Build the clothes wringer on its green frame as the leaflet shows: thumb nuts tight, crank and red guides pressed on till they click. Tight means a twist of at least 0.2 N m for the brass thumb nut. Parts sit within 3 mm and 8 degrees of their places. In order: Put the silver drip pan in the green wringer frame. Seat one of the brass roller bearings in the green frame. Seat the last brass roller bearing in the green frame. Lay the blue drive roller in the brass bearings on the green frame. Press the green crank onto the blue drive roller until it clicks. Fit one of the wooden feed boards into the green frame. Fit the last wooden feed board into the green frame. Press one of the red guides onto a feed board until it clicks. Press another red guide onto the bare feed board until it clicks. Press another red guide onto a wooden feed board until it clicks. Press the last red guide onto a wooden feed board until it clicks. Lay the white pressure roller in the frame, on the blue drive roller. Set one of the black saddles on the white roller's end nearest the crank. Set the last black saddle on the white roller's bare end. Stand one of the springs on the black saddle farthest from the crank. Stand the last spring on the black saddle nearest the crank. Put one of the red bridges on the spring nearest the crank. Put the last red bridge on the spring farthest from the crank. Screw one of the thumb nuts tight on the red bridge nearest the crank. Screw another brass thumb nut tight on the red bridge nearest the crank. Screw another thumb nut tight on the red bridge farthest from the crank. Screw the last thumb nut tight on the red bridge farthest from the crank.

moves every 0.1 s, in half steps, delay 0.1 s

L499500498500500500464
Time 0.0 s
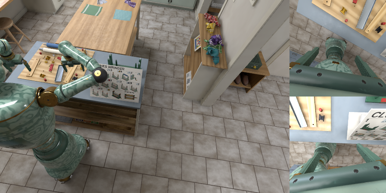C557 R392736459499600500599501514110e450694416 L304732448500600500599500515110e233674431

L481504497500498500500
R499498498 L449514498499494498500
L415522495497490497500
L388530492497488497500
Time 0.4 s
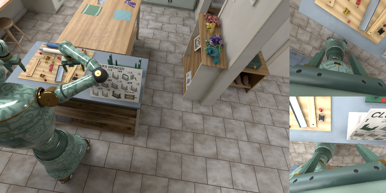C557 R392736459499600500599501514110e450694416 L297734448501600499598499517074e228675430

L376532489497486497500
L374534488495484497500
L373534486495484497500
L373536484495486497500
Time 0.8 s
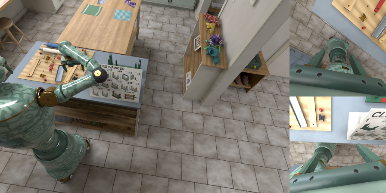C557 R392736459499600500599501514110e450694416 L271741446504600497596497528074e206684418

L374536481496486499500
L374536479496484499500
L375536475496484499500
L375536470496486499500
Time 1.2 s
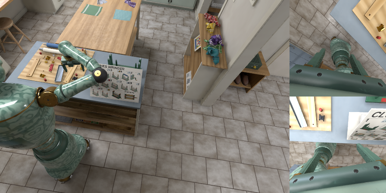C557 R392736459499600500599501514110e450694416 L241750441508600494592495540074e186700392

L376536464496486499500
L379536459496484499500
L383536452494484500500
L385536445494484500500
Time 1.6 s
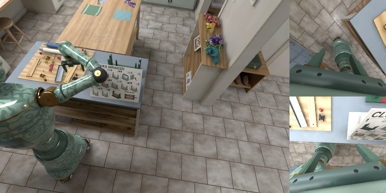C557 R392736459499600500599501514110e450694416 L215758433511599492587494550074e182712370

L387538438494486500500
L389538431494486500500
L394536426494486500500
L397536421494484500500e521536428
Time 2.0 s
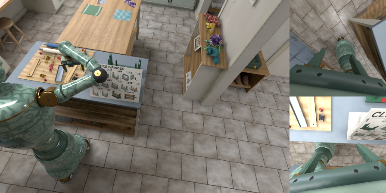C557 R392736459499600500599501514110e450694416 L192766418514598489581495559074e185720352

L402536415494484500500e523536435
L404534410494486500500e525532441
L408534407494486500500e524528452
L411536404494486500500e524528458
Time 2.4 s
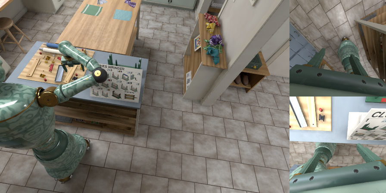C557 R392736459499600500599501514110e450694416 L174773402517598487575496566074e188725342

L413538404494486500500e522528467
L415542403494484500500e518526476
L426544415494486500500e512526490
R500500500 L439544432494490502500e506526500
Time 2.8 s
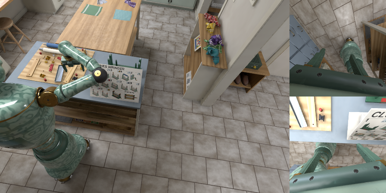C557 R392736459499600500599501514110e450694416 L155782380520597486566497575074e193733334

L458538454494492502500e504522505
L475530472e504520505
L486518487499498502500
L495508495
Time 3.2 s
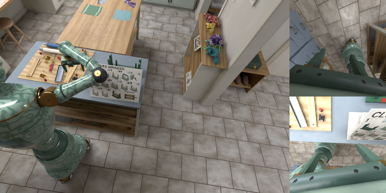C557 R391736459499600500599501514110e450694416 L149789373521596484563499578074e194737336

hold
hold
hold
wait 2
B501495496
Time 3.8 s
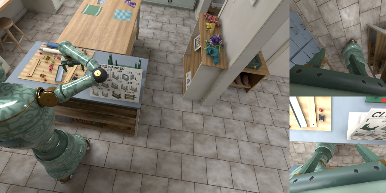C557 R392736459499600500599501514110e450694416 L149789373520597484563500578074e194737335

B503488489
B505479481
B507471473
B509464466
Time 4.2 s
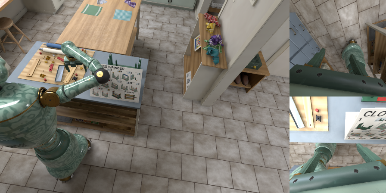C557 R401736458500600500599500510110e460694412 L155790382520597483566500575074e201737345

B510457460
B511450455
B512443449
B512438444
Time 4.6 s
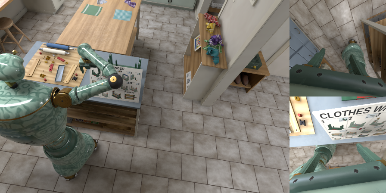C557 R426736455500600500600500500110e478694405 L174790405518597481574500568074e214737362

B513434440
B514432438
B514430436
B514429436
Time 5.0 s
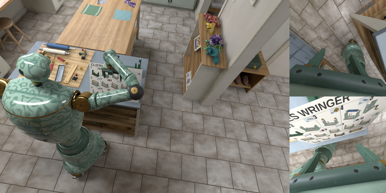C557 R468736444499600500598501482110e510694385 L210789438514597478584500554074e242737389

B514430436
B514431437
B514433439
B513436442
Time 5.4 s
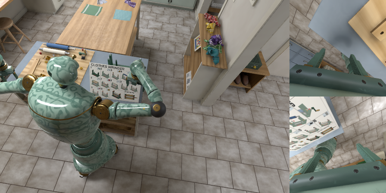C557 R514736422499600501592501462110e546694351 L262789470509597476594500535074e286737417

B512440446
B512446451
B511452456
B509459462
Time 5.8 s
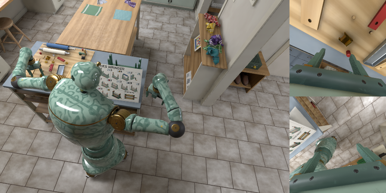C557 R542736401499600501586501449110e561694331 L299789484505597475598500522074e310737427

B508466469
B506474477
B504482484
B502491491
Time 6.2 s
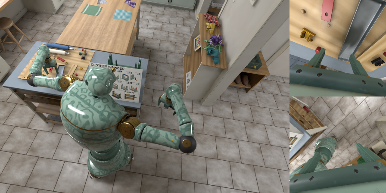C557 R560736384499600501581501441110e572694312 L326789491503597474599500512074e333737434

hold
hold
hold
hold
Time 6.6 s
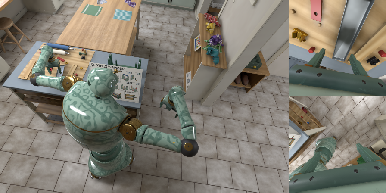C557 R561736383500600501580501440110e573694311 L329790492503597474599500511074e334737434

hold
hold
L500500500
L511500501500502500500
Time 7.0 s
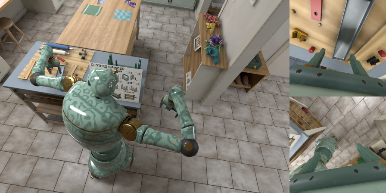C557 R561736383500600501580501440110e573694311 L329789492503597474599500511074e334737434

L520500502500504500500
L520500502
L513500501500502500500
hold
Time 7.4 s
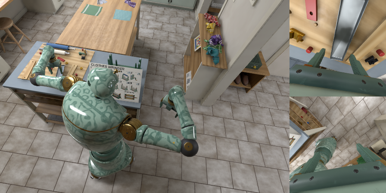C557 R561736383500600501580501440110e573694311 L332790493502597474600500509074e334736434

L503500499
hold
L500498500
E502500
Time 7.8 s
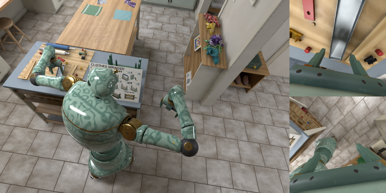C557 R561736383500600501580501440110e573694311 L333790493502597474600500508074e334736434

E515499
E539496
E572493
E604490
